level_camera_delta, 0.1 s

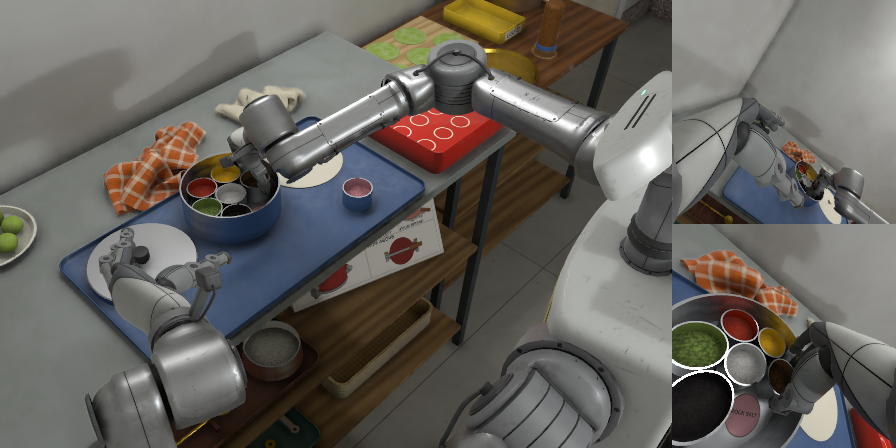R -152 917 1068, 12 99 7, -52 0 85, 38, tips 12 13 134, 17 86 135, 7 49 68, -12 46 60. L -193 641 614, 18 30 94, 98 -2 -19, 104, tips 9 10 133, 25 -112 135, 6 -113 135, -11 -113 131. Base. Camera 966, 1 70 72, 100 -1 0

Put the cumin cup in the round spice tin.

R500498500500500500503t500498500i500503500m500500500r500500501 L500500500500500500500
